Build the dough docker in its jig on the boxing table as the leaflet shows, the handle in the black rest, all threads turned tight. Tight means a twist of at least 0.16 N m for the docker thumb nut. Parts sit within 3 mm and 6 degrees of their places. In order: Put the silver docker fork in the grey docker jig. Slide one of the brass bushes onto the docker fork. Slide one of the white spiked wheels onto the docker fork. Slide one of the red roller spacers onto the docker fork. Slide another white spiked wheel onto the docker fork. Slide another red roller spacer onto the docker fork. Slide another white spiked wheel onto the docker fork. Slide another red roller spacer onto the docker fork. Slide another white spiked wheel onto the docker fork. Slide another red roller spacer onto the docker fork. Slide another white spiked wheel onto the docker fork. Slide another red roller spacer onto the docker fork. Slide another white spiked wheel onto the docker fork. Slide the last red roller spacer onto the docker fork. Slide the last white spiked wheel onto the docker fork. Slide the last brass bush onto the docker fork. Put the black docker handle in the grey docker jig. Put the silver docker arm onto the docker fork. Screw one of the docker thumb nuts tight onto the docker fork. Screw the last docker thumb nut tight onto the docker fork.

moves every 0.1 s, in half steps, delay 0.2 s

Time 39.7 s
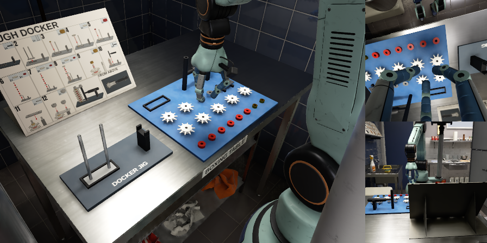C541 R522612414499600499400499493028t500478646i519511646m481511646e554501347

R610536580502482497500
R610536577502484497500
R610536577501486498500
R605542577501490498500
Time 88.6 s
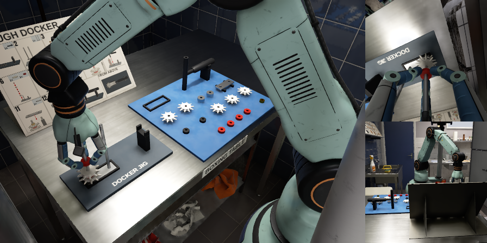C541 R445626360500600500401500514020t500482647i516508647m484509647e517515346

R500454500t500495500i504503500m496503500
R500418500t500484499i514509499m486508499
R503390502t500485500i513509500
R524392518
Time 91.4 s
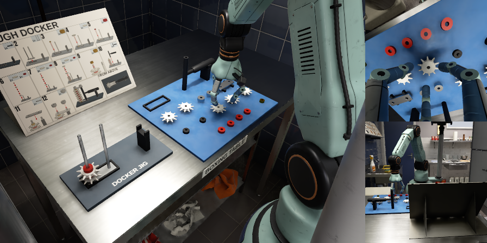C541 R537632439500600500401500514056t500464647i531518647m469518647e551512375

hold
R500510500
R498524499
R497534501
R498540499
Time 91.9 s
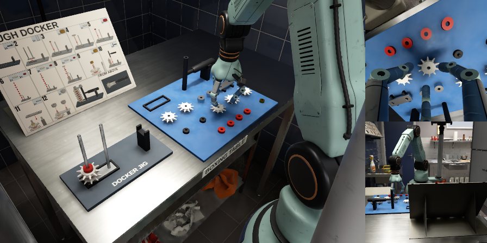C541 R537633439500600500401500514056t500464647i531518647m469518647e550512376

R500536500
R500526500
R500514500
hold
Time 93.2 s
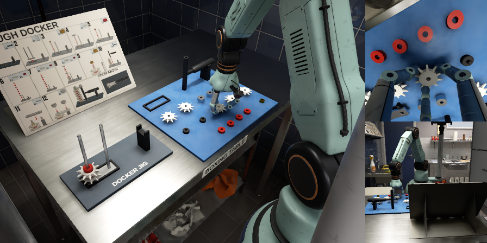C541 R537643439500600500401500514034t500478647i524513648m476512648e549516381

Rt500503498i491495497m508496497
R500490500i491496497m509496497
R500474500t500503499
R491450492
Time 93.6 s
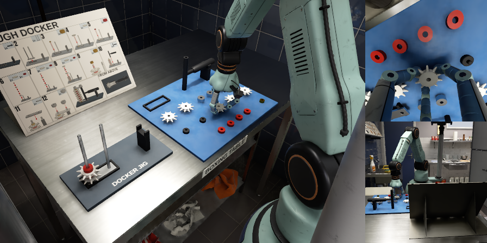C541 R537643439500600500401500514032t500480646i523512647m477512647e549516381

R472424477m508497498
R447418457
R420434437
R404450424
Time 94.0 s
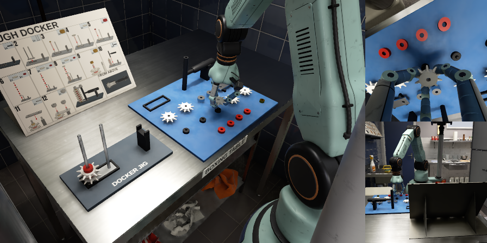C541 R534632437500600500401500514031t500480646i523512647m477511647e549511373

R400452422
R400452422
R399452421
R399454421
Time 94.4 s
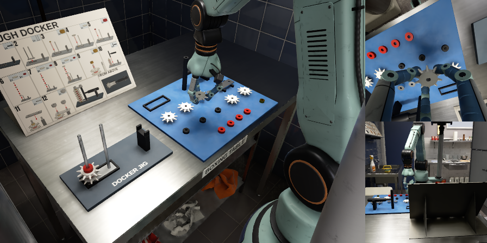C541 R515620422501600501401500514031t500480646i523512647m477511647e548505359

R399452421
R399454421
R399456421
R402462423
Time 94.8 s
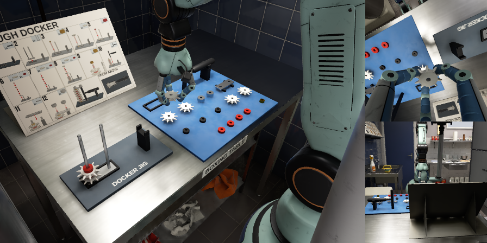C541 R493609405501600501401501514031t500480646i523512647m477511647e547503350

R403470426
R404480427
R406488428
R408494429
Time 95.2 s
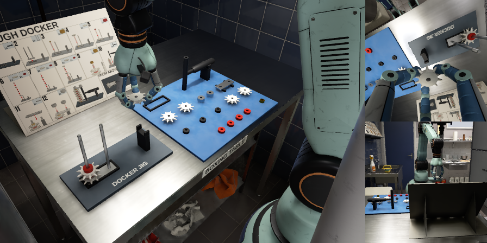C541 R472600388501600501401501514031t500480646i523512647m477511647e542504347

R411498431
R425502443
R448502462
R470502476
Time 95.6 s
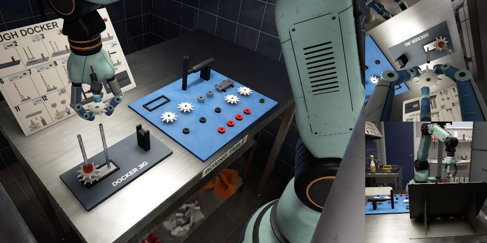C541 R452598372501600501401501514031t500480646i523512647m477511647e531507346

R484500488
R492500495
hold
hold
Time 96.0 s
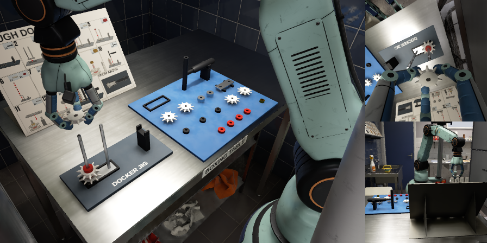C541 R445599366501600500401501514031t500480646i523512647m477511647e525510346

Rm509498497
hold
R503504492
R507512481
R512518474
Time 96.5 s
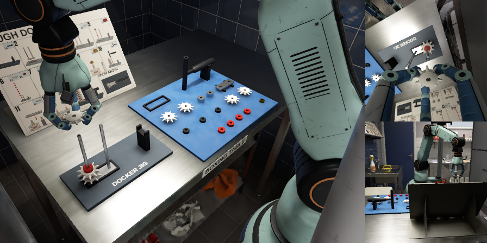C541 R444599365500600500401500514031t500480646i523512647m477512647e525510346

R513520473
R510518478
R505514489
R501514498
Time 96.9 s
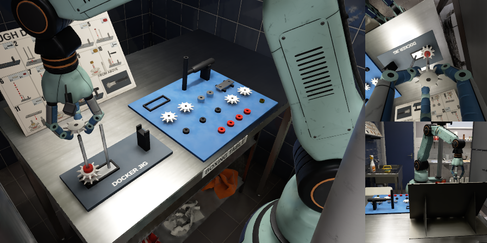C541 R446602361500600500401500514031t500480646i523512647m477512647e527509344

R498514503
R498518503
R499524502
R500544500
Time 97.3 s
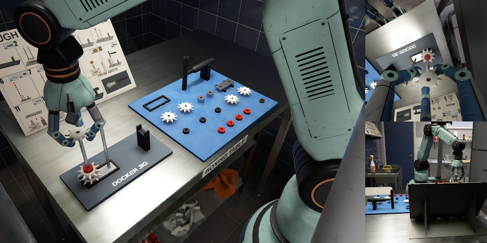C541 R447605359500600500401500514031t500480646i523512647m477512647e526509344

R500572500
R500582500
R500570500
R500544500
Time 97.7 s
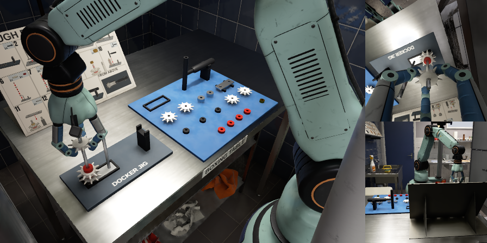C541 R447615359501600500401501514031t500480646i523512647m477512647e522512345

R500518500
hold
hold
Rt500501500i496499499m504499499
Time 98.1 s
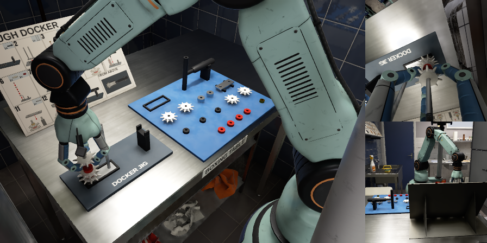C541 R447626359500600500401500514031t500480646i523512647m477512647e518515346

Rt500499500i499500500m501500500
Rt500498500i502501500m498501500
Rt500496500i503502500m496502500
Rt500487500i509506499m491506499
Rt500485500i511508499m489508499
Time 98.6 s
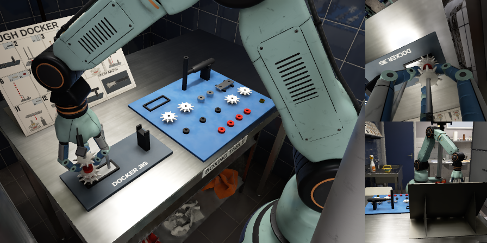C541 R447626359500600500401500514034t500479646i524512647m476512647e518514346

Ri507505500m493505500
Rm498502500
Rt500499501i499500500m501500500
hold
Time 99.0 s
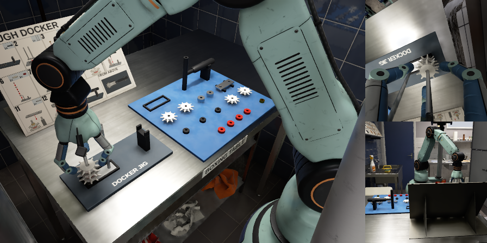C541 R447626359500600500401500514060t500464646i534519647m466519647e518514346

R500490500
R500470500
R500436500m501500500
R500400500
R515386507
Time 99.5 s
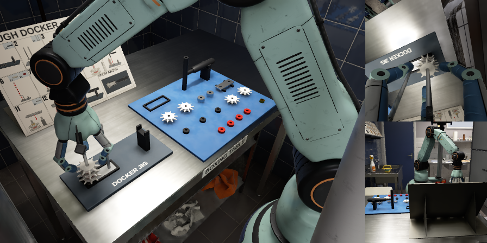C541 R447623359500600500401500514059t500463647i533519647m467519647e519514346

R535396520
R563428538
R595470556
R612498567
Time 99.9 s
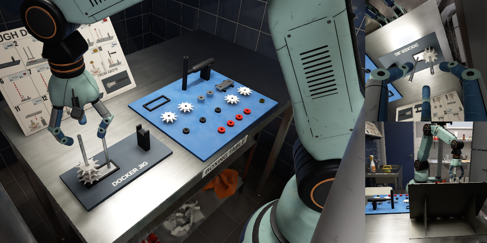C541 R450600361500600500401500514058t500463647i533519647m468519647e530507344

R617512570
R616524567
R614534566
R610544566
